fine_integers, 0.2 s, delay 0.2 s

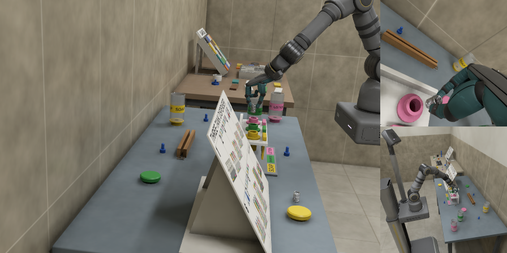R 516 134 163, 0 -1 -100, 88 -47 1, 7, tips 13 24 105, 13 50 105, 5 37 56. Base. Camera 683 1686 539, 3 -96 -29, -100 -5 6
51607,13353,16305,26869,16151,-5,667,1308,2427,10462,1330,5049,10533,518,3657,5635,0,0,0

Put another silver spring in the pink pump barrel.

51322,15331,15356,26581,16741,70,0,1371,3038,10308,1420,4445,10367,513,3653,5618,-4,-3,0
